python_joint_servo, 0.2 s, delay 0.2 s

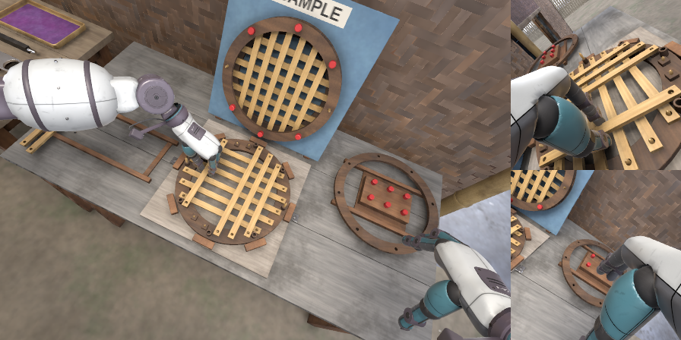R joints 138 85 -70 133 85 -88 48, 554 -359 277, 0 0 -100, 100 0 0, 119, tips 21 -14 152, 30 130 154, 6 130 155. L joints 135 53 -106 103 128 -51 -55, 709 132 50, 1 -9 -100, -1 100 -9, 0, tips 29 -46 155, 32 -79 158, 7 -50 81. Torso joints 282. Base. Camera 386 -57 729, 48 7 -87, 37 -92 13
right.servo_j([2.415, 1.479, -1.219, 2.323, 1.490, -1.541, 0.839])
right.gripper.move(0.119)
right.move_thumb(0.021, -0.014, 0.152)
right.move_index(0.030, 0.130, 0.154)
right.move_middle(0.006, 0.130, 0.155)
left.servo_j([2.364, 0.921, -1.851, 1.791, 2.226, -0.891, -0.965])
left.gripper.move(0.000)
left.move_thumb(0.029, -0.046, 0.155)
left.move_index(0.032, -0.079, 0.158)
left.move_middle(0.007, -0.050, 0.081)
torso.move(0.282)
base.move(0.000, 0.000, 0.000)

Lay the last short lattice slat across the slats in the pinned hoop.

left.servo_j([2.362, 0.921, -1.851, 1.791, 2.224, -0.889, -0.966])
left.move_thumb(0.031, -0.047, 0.154)
left.move_index(0.030, -0.077, 0.157)
